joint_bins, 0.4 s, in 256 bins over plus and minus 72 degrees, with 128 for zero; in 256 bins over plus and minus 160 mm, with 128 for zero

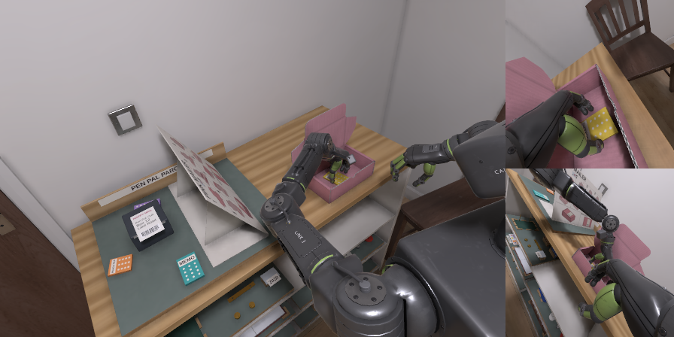R joints 42 70 -37 138 72 -59 16, 384 -173 129, 14 13 -98, 69 69 19, 40, tips 15 19 124, 24 74 125, 7 74 126, -10 40 66, -22 39 60. L joints 71 6 -71 59 76 -58 -18, 582 -74 23, 0 0 -100, -44 90 1, 57, tips 15 -10 124, 24 -82 126, 7 -82 126, -10 -43 56, -22 -42 52. Torso joints 386. Base. Camera -105 391 785, 74 -17 -66, -32 -94 -12

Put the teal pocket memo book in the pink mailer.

128 128 128 128 128 128 128 106 128 128 128 128 128 128 128 128 128 128 128 128 128 128 128 128 128 128 128 128 128 128 189 128 126 128 128 128 128 128 128 128 128 128 130 128 129 131 128 128 128 128
